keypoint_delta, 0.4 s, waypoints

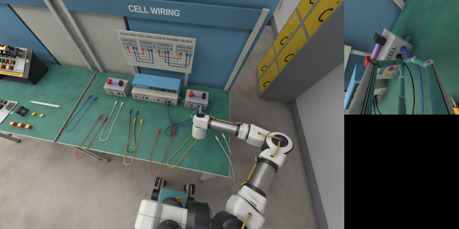R 197 935 555, 16 55 82, -11 83 -54, 0, tips 0 0 195, 7 6 198, -8 6 199. Base. Camera 987, 0 88 48, 100 0 0

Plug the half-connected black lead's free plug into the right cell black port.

R502500507501502499502495504t500497502i492494497m507494497 B500500500
